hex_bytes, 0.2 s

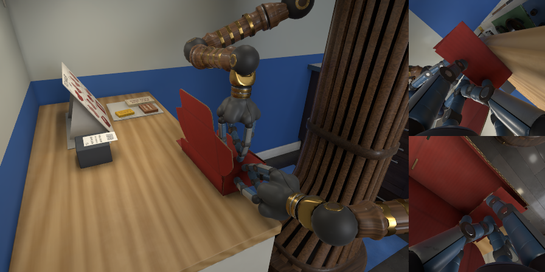R 104 418 708, -3 100 -4, 44 -2 -90, 0, tips 0 28 160, 32 6 190, -1 35 189, -32 3 190. L 141 462 601, -42 29 86, 12 96 -27, 0, tips 0 -26 161, 32 -5 189, -1 -34 190, -32 -3 189. Base. Camera 1382, 1 46 89, 100 -1 0

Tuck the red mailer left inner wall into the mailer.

7F97F180E800800800FFF8008187EC7F37F77FC800800800800800800800800800800800800FFF8007E87EF800800800800800800800800800800800800
